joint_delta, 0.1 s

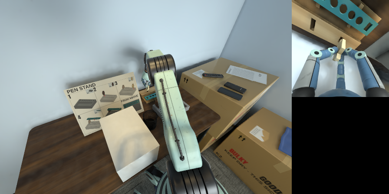R joints 51 43 62 15 59 -118, 432 -506 835, 15 -8 -99, 47 88 0, 4, tips 0 -15 146, 6 5 144, -5 5 145. Torso joints 128. Base. Head -58 42. Camera 32 139 1384, 40 -63 -67, -85 -53 0

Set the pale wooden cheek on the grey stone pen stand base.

R513480492500533495508t500521489i479486483m521486482 B500500500
